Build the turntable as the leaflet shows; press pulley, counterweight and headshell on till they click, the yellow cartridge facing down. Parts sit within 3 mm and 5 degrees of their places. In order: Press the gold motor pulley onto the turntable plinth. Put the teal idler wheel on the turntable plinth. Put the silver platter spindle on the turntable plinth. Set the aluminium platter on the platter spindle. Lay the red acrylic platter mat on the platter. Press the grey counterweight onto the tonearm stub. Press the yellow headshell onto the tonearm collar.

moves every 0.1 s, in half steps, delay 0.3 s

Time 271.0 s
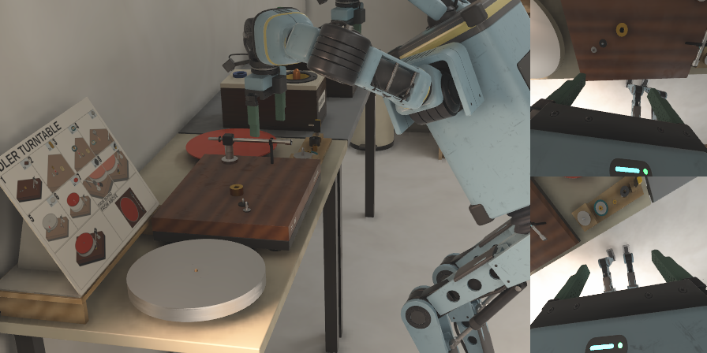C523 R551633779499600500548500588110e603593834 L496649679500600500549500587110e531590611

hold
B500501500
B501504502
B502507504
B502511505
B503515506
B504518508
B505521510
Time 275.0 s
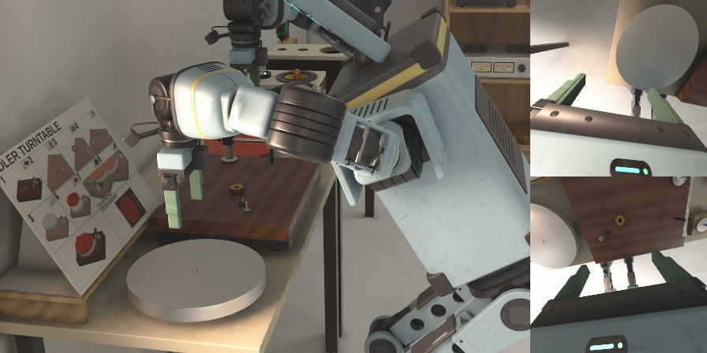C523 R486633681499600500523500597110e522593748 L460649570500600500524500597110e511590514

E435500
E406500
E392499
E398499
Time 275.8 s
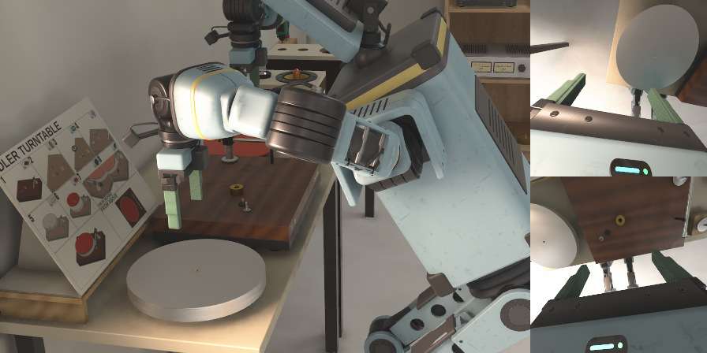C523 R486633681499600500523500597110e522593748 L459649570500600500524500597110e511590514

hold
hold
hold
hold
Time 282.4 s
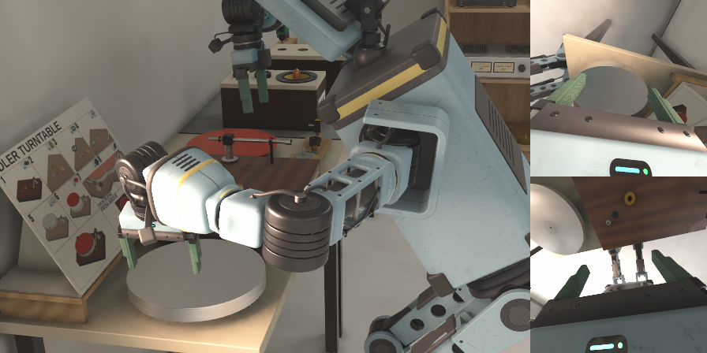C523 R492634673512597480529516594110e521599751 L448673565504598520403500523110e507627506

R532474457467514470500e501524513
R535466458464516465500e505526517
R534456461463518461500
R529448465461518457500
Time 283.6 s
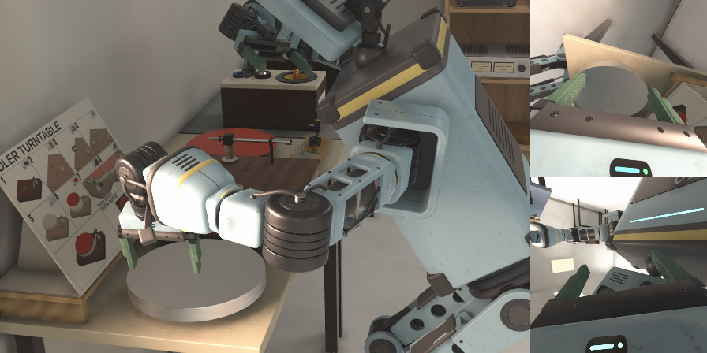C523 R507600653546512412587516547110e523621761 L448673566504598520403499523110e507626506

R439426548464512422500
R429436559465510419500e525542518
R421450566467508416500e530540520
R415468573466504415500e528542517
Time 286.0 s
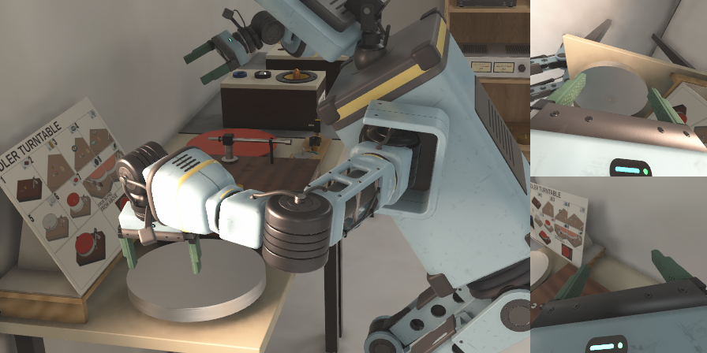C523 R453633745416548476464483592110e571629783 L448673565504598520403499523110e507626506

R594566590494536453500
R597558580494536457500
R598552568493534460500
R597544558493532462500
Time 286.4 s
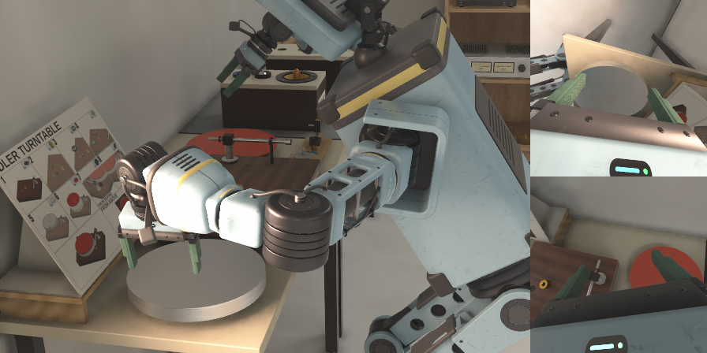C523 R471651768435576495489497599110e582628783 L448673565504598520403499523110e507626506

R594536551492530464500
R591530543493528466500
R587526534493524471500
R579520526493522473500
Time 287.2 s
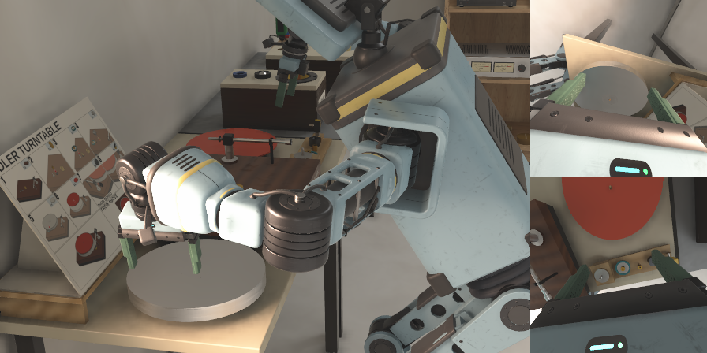C523 R511667790482598503533503594110e597627781 L448673565504598520403499523110e507626506

R540506508497510488500
R530504505496508491500
R520502503497506493500
R512502502
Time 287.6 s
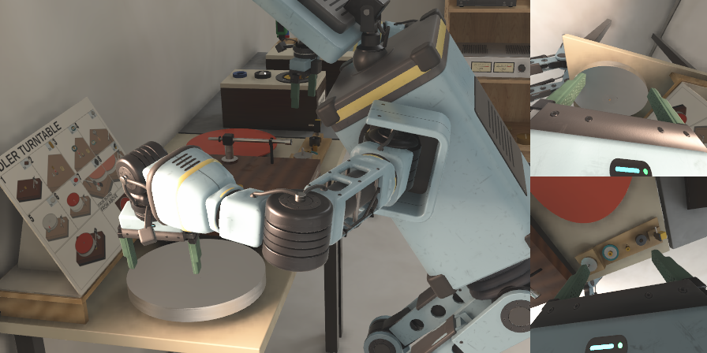C523 R523669793495600501544501590110e601628780 L448673565504598520403499523110e507626506

hold
hold
hold
R501518502499500498478
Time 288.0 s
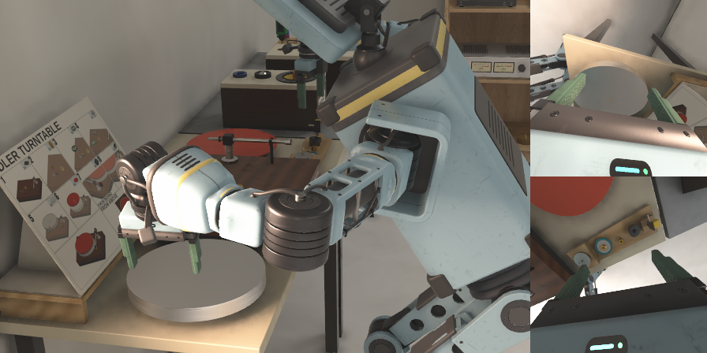C523 R527670794499600500548500588110e602627780 L448673565504598520403499523110e507626506

R503540501499500498460
R503564503500500500460
R506580504501500502460
R506588504501500502460
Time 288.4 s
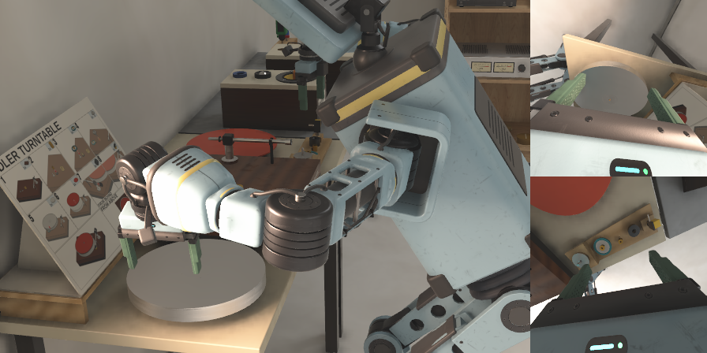C523 R527674794500600500548500588087e602627780 L448673565504598520403500523110e507626506

R503584503500500500465
R501566502
R501544502
R502522499
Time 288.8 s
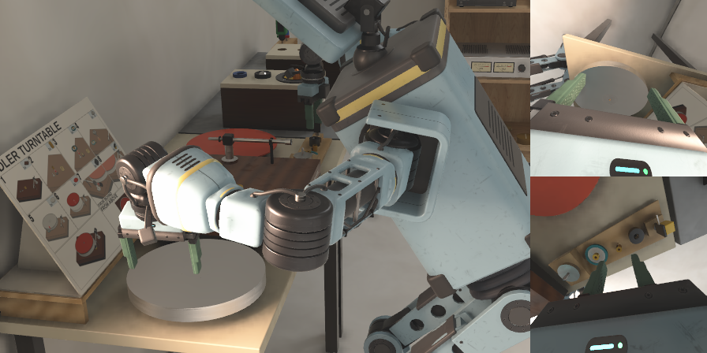C523 R528693795500600500548500588030e603628780 L448673565504598520403499523110e507626506

R500506500 L500500500
R500500500
hold
R500502500
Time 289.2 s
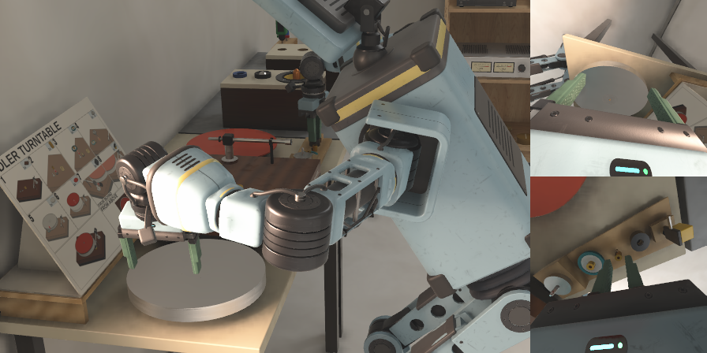C523 R528699795500600500548500588023e602628780 L448673565504598520403499523110e507626506

R500510500
R498518501
R498520501
R500520500
R500520500
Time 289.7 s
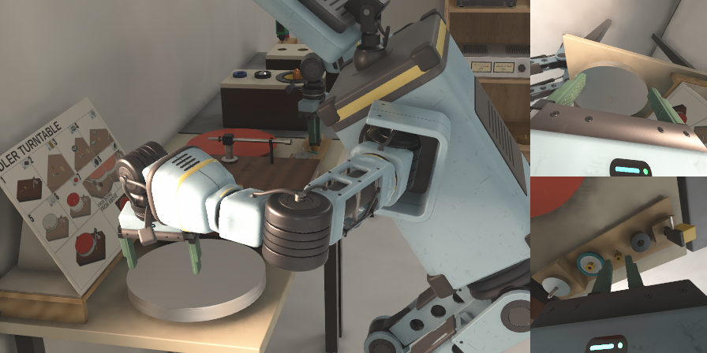C523 R528701795500600500548500588023e601628780 L448673565504598520403499523110e507626506

R500520500
R500512500
hold
hold
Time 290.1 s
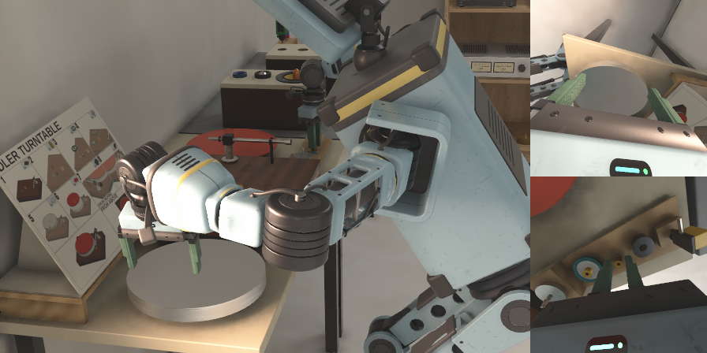C523 R528706795500600500547500588023e600629780 L448673565504598520403500523110e507626506

R500500500500500500476
hold
hold
hold
hold
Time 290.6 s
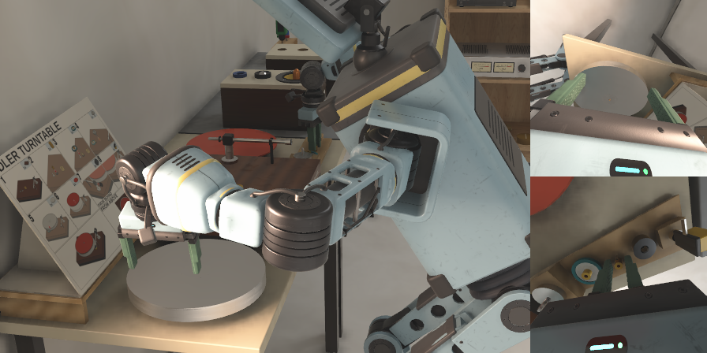C523 R528706795500600500547500588013e600629780 L448673565504598520403499523110e507626506

hold
R500480500 L501518502499500498495
R499458496 L501538504499500498485
R490442476 L502556506500500500500
R481438452500496500500 L502564506501500502495
R473440433500494500500 L504556505
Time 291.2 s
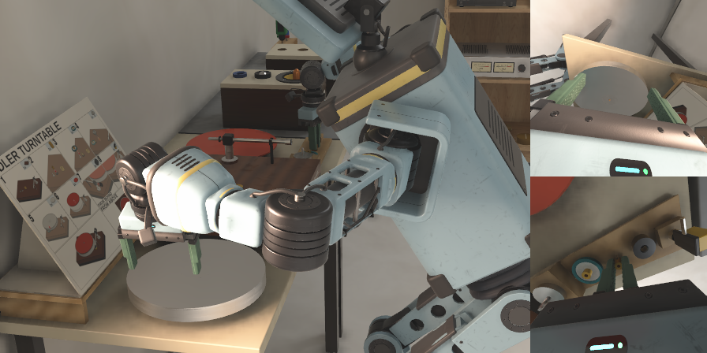C523 R528703795500600500548500588012e601628780 L448676566505598520403500523100e506627506

R468446420500494500500 L503540503
R466450415500492500500 L501520504
R466448415499492498500
R466448415499494498500 L500500500
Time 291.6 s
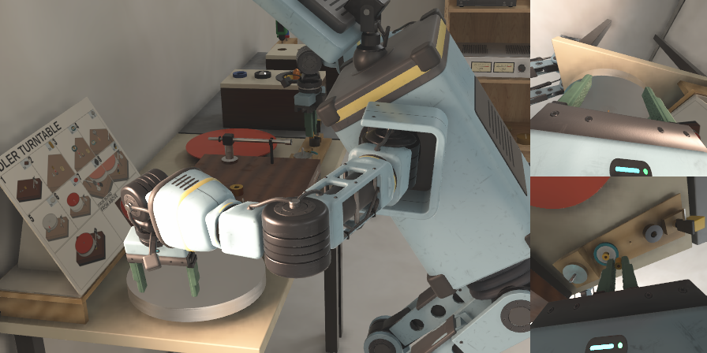C523 R523690783500600500545500589012e600628781 L449688567505598520403500524090e506630506

R466450415498494501500
R466450415498492501500
R465452413500492500500e423500507
R462460410500492500500e415494502
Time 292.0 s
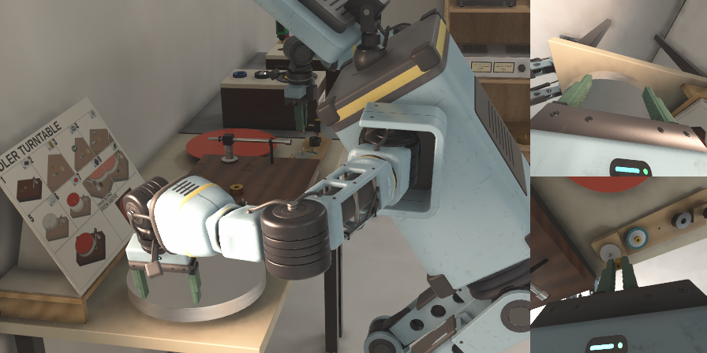C523 R516678764500600501540499592012e589630783 L449690567505598520403500524090e506630506

R462468410500494500500
R467482418499494498500
R473492427497494499500
R473498431498496501500
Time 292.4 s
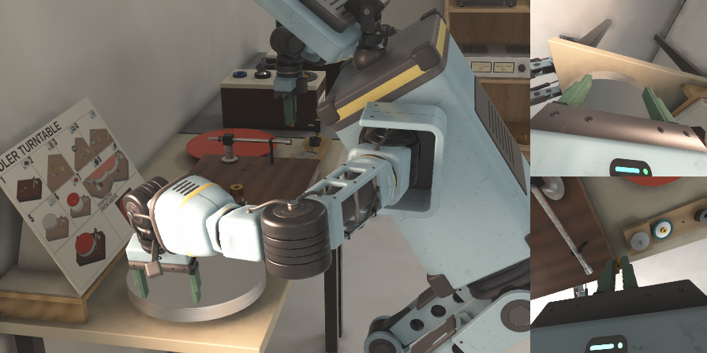C523 R508668745500600501535499594012e571630783 L449690567505598520403500524090e506630506

R472502429500496500500
R467506418500496500500
R463510407498496501500e407500462
R461516403498496501500e406502454
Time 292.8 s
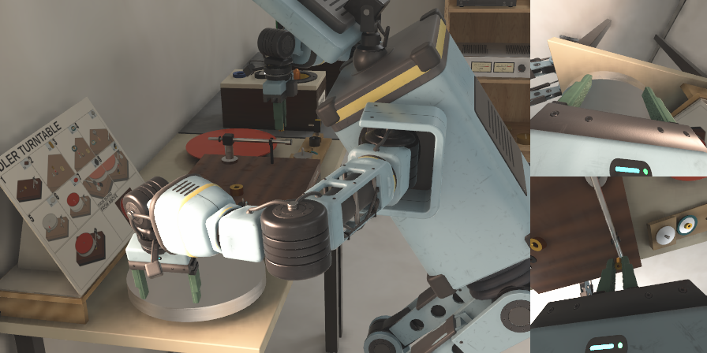C523 R502667728500600500531500595012e554631779 L449690567505598520403500524090e506630506

R461518403500494500500e408504448
R462520405
R461520403499496503500
R463520403499496503500
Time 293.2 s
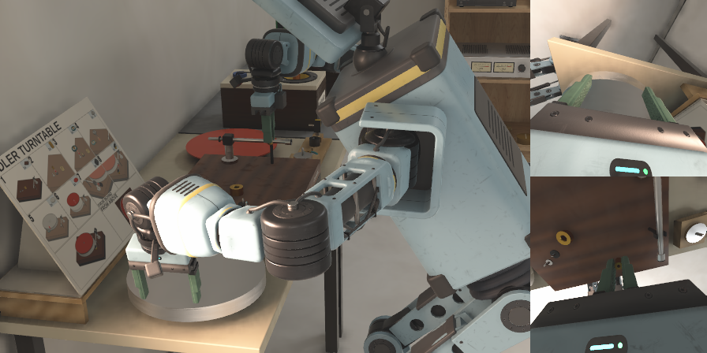C523 R494669708501600500528500596012e533631769 L449690567505598520403500524090e506630506

R462520405498496501500
R464526411500496500500
R470532424e452510435
R481538452e474512461
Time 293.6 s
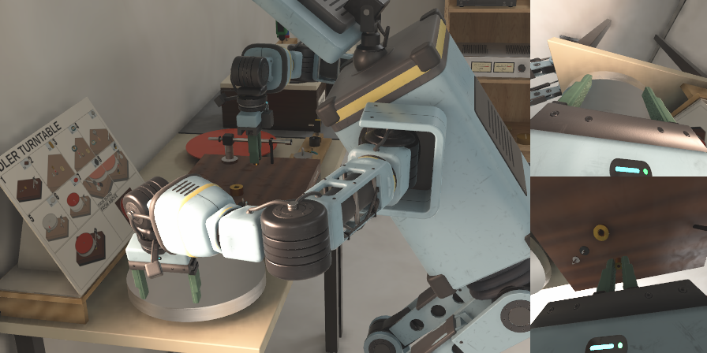C523 R486674686500600500525500597012e515634753 L449690567505598520403500524090e506630506

R492538480498498501500
R499524496
R500506500
hold
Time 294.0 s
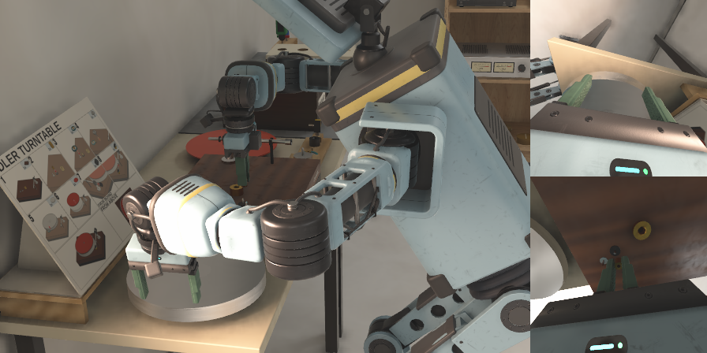C523 R480681672500600501524499597012e508637743 L449690567505598520403500524090e506630506

hold
R498504501
R496510500500502500500
R496516500
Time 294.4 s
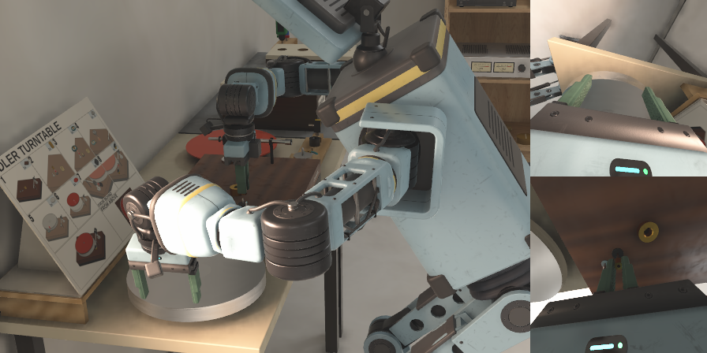C523 R480683672500600500523500597012e509638744 L449690567505598520403500524090e506630506

R497518499
R500520500
R502522499
R500520500
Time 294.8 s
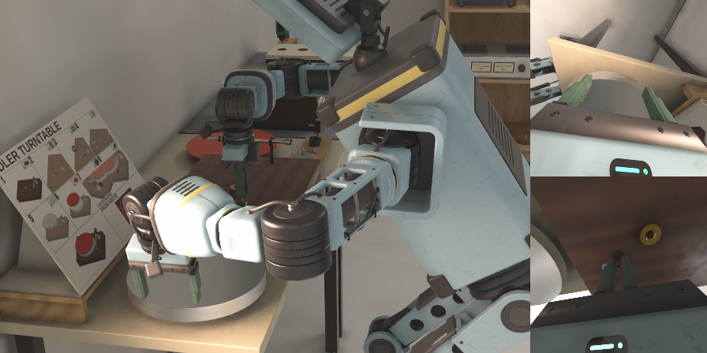C523 R479686672500600500524500597012e509639743 L449690567505598520403500524090e506630506

R500516500
R500522500
R500528500
hold
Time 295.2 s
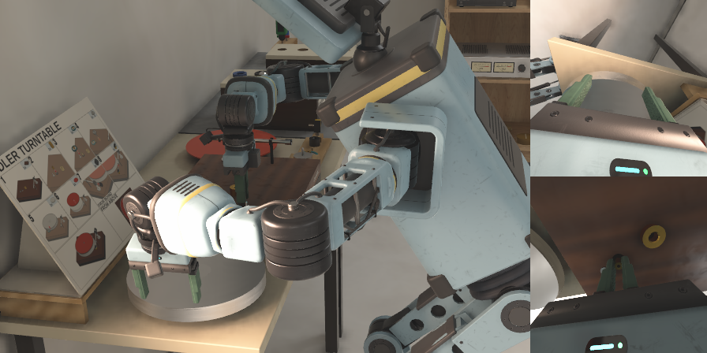C523 R479689672500600500524500597012e509641743 L449689567505598520403500524090e506630506

hold
hold
R501516502
R500508500
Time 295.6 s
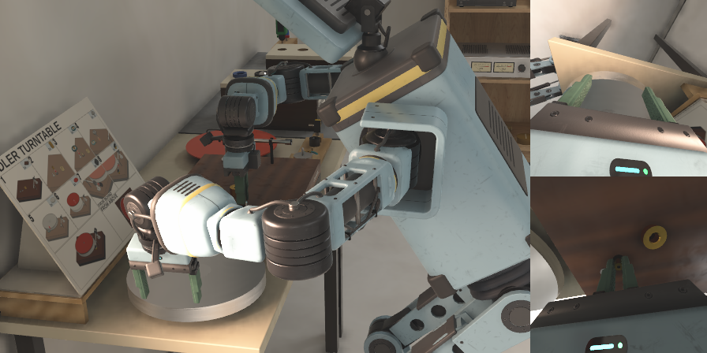C523 R479690672500600500524500597012e509641743 L450690567505598520403500524090e506630506

R500502500
R500496500
R500494500
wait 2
R500494500500500500511
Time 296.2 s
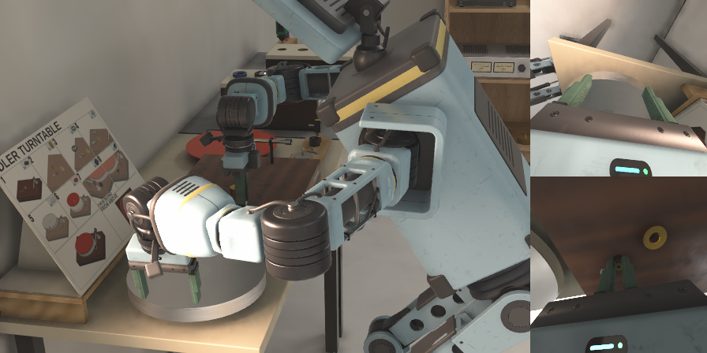C523 R479690672500600500524500597012e509642743 L449690567505598520403500524090e506630506

hold
hold
hold
R500492500
R500472500
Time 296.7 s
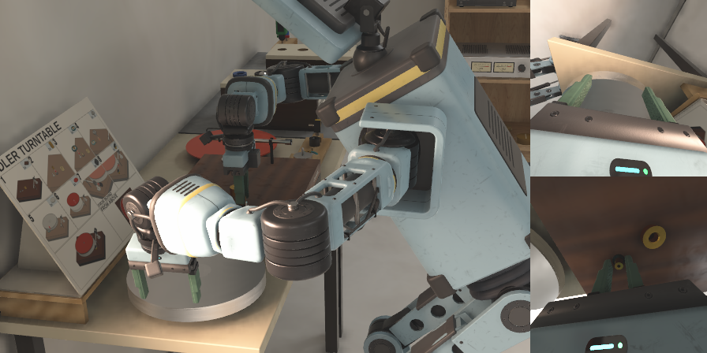C523 R479689672500600500524500597023e509641743 L449689567505598520403500524090e506630506

R507458517
R519454546
R529460572e545472564
R535468587
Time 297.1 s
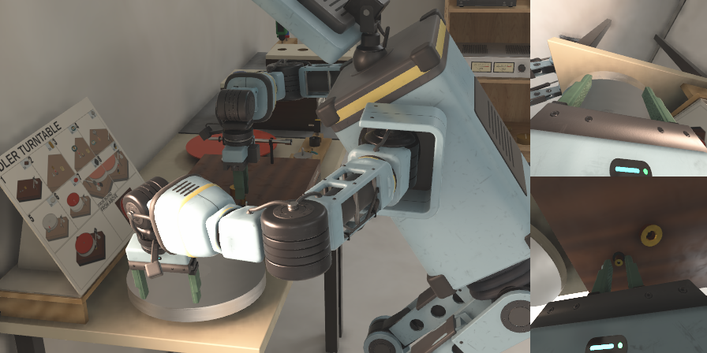C523 R480683673500600500524500597023e509639744 L449690567505598520403500524090e506630506

R536472591
R539476592
R537474593
R537474593
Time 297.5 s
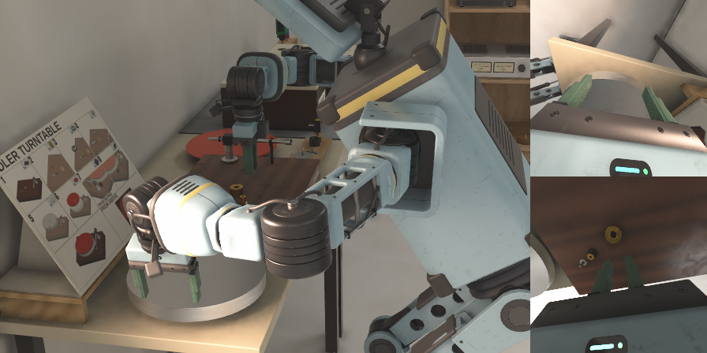C523 R487676691500600500524500597023e521634760 L449690567505598520403500524090e506630506

R537476593
R537478593
R536484591
R535490587
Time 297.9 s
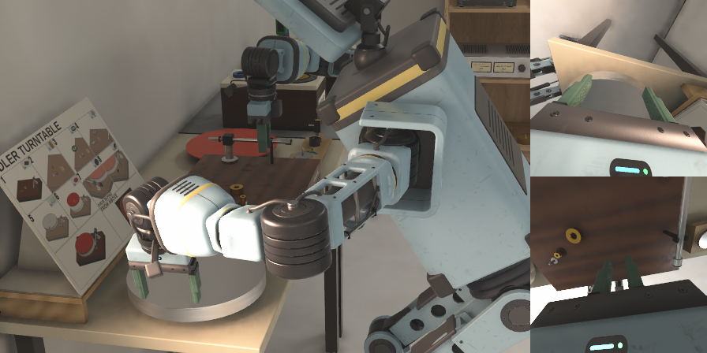C523 R495670712499600500524501597023e540632773 L449690567505598520403500524090e506630506

R530494576
R523498564
R523506564
R530514576
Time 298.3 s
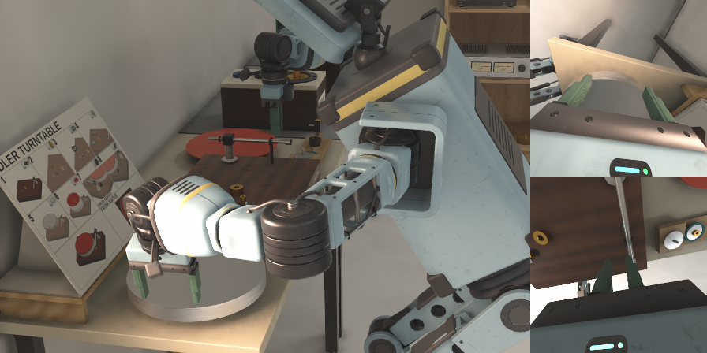C523 R502667731500600500524500597023e559631781 L449690567505598520403500524090e506630506

R534522585500500500504
R536534589
R535544587
R533548584
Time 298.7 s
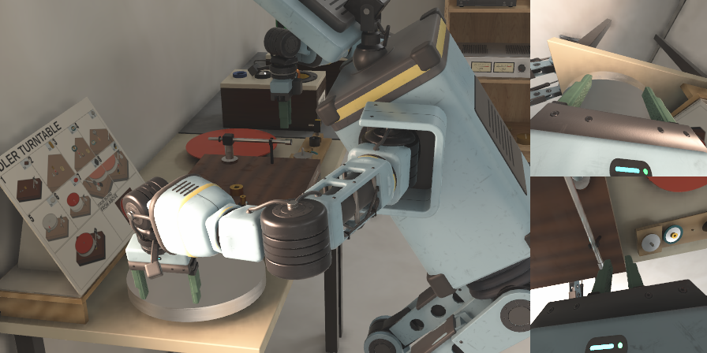C523 R509670747500600500524500597027e576631783 L449690567505598520403500524090e506630506

R533548582502500499505
R533550584
R531554578500500500500
R526562565e531500496
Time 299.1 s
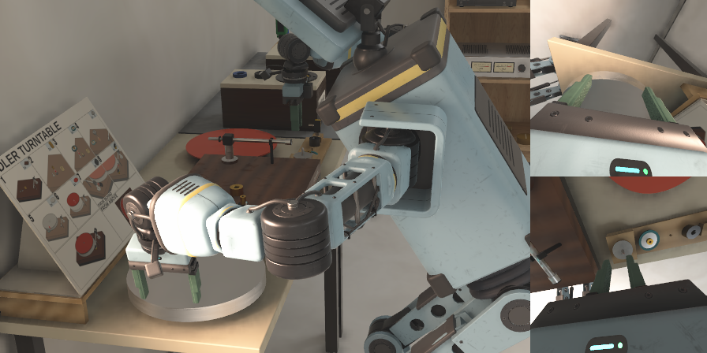C523 R516680766500600500524500597032e592629782 L449690567505598520403500524090e506630506

R517562543e516506498
R508550520
R502532506
R500516500
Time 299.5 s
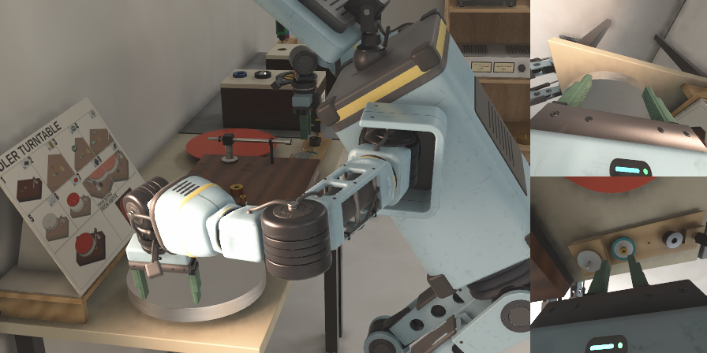C523 R522694780500600499523501597032e598629781 L449690567505598520403500524090e506630506

hold
hold
hold
R499508498
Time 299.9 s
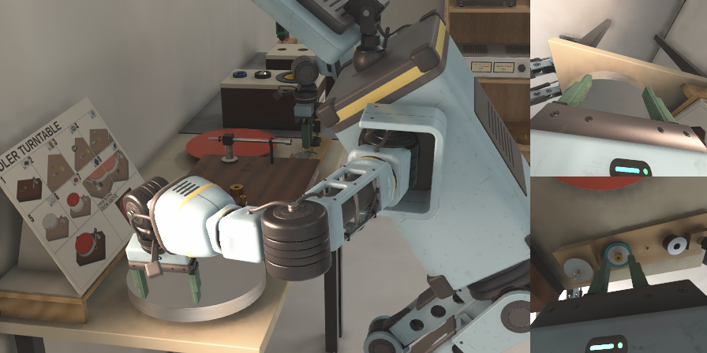C523 R522698781500600500524500597032e598629781 L449690567505598520403500524090e506630506

R501518497
R502522499
R500520500
R500520500
R500518500
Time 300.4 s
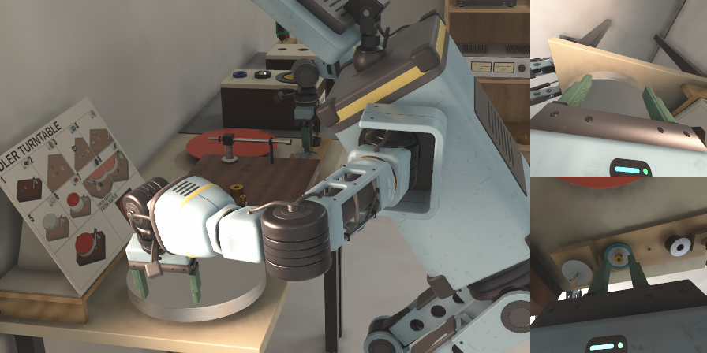C523 R522701781500600500524500597032e598630781 L449690567505598520403500524090e506630506

hold
hold
R500500500500500500467
hold
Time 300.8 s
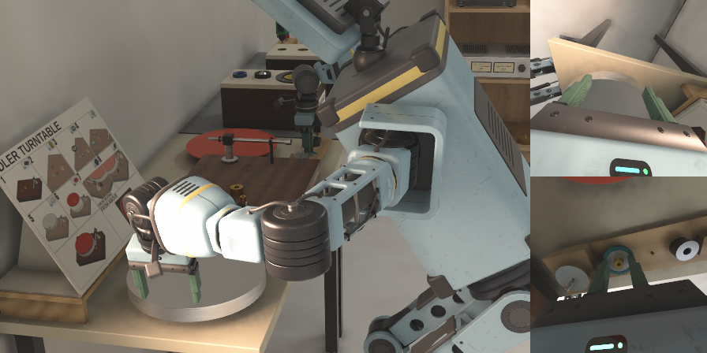C523 R522705781500600500524500597032e597630781 L449690567505598520403500524090e506630506

hold
hold
hold
hold
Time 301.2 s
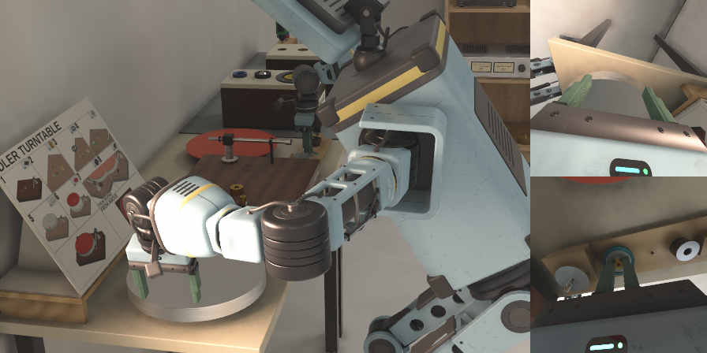C523 R522705781500600500524500597015e597630781 L449690567505598520403500524090e506630506

R500480500
R499458496
R494440485
R487432468
R481432447
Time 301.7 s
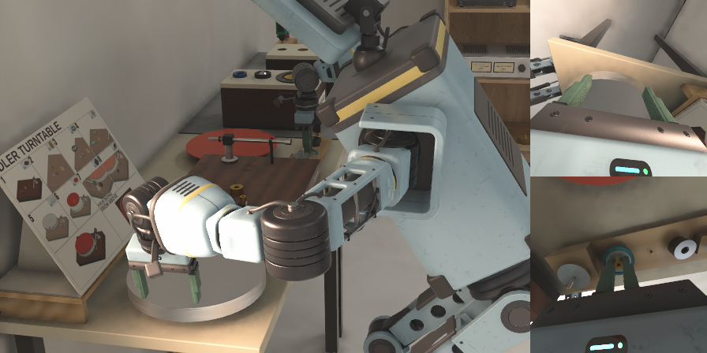C523 R522700781500600500524500597015e598629781 L449690567505598520403500524090e506630506

R474436431
R473438422
R473438422
R471436423e442498506 Le499500498
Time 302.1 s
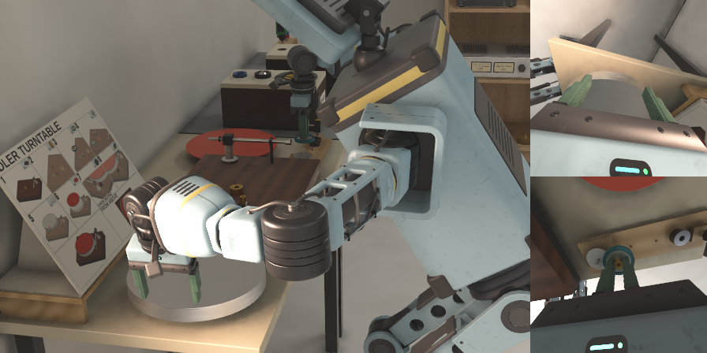C523 R518685770500600500524500597015e595630782 L449690567505598520403500524090e506630506

R471438423e431496506
R471446417e425496502 Le497492499
R472458414e420496500
R471470417
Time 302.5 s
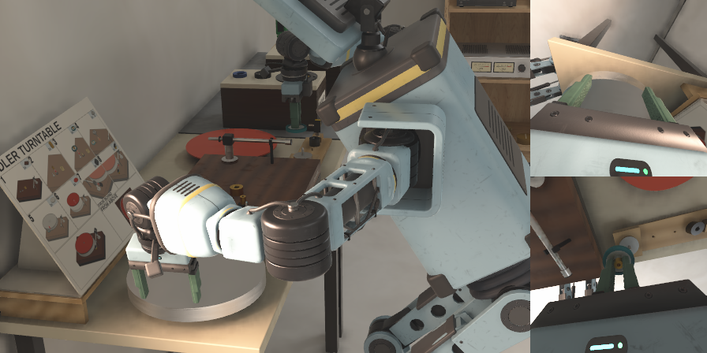C523 R512671753500600500524500597015e582630783 L449689567505598520403500524090e506631506

R471484423
R474494431
R478500434
R474504424
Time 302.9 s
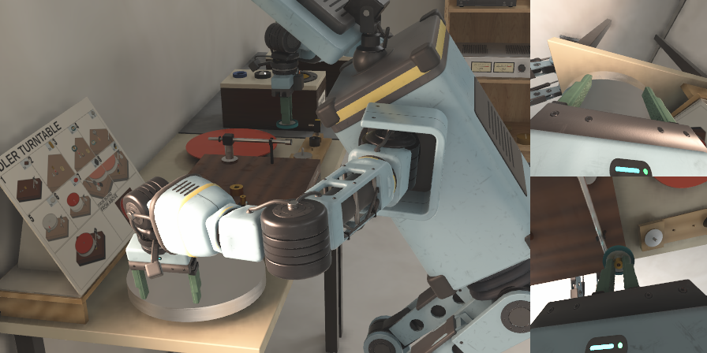C523 R505664732500600500524500597015e564629782 L449690567505598520403500524090e506630506

R469508411
R467512406
R466514404e407498451
R466514404
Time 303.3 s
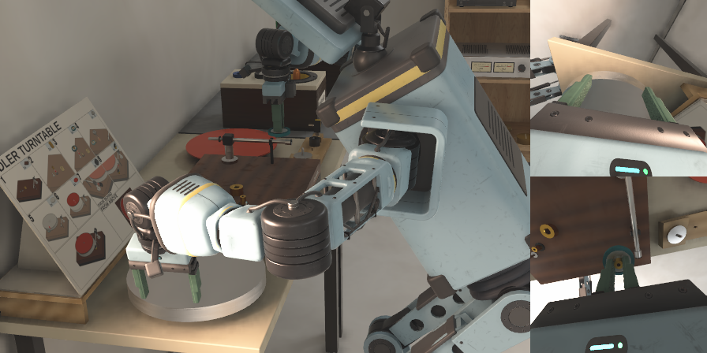C523 R499665715500600500524500597015e546630776 L449690567505598520403500524090e506630506

R466514404
R466518404
R466516404
R466516404
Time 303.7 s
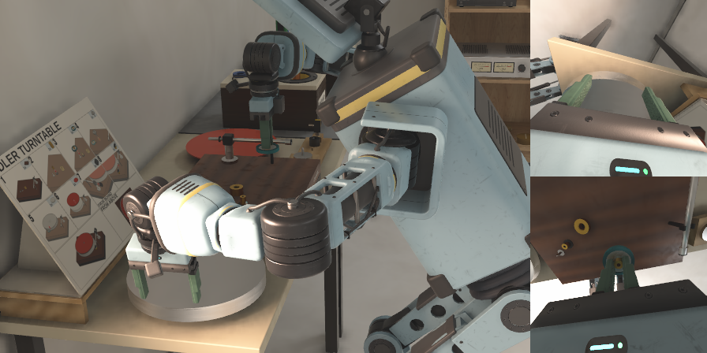C523 R493668696500600500524500597015e526630764 L449690567505598520403500524090e506629506

R468516405e438500419
R471522410e448502424
R473528422
R483536453
